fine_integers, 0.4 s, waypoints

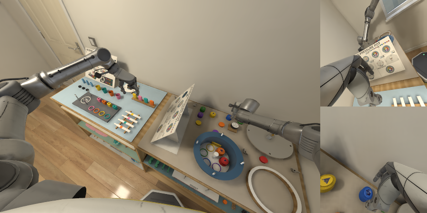R 759 -455 906, 0 1 -100, 94 -34 -1, 38, tips 13 14 134, 16 88 135, 7 47 80, -11 44 72. L 620 256 1154, 0 0 -100, -1 100 0, 42, tips 12 -11 134, 16 -91 135, 6 -47 80, -11 -43 71. Base. Camera 135 11 1630, 65 9 -76, 14 -99 0
75947,-45458,90648,-25630,-17954,-70,3776,1254,1368,13388,1615,8812,13521,658,4716,8019,-1102,4353,7158,62036,25571,115396,-176,31385,24,4158,1213,-1121,13397,1584,-9050,13540,620,-4748,8026,-1113,-4312,7120,0,0,0

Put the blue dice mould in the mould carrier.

76118,-45670,90511,-25735,-17961,-24,3784,1242,1406,13406,1639,8848,13536,657,4713,7957,-1102,4286,7159,61971,25575,115435,-178,31397,-2,4165,1216,-1151,13395,1585,-9064,13541,618,-4748,8035,-1115,-4311,7128,3,-1,5
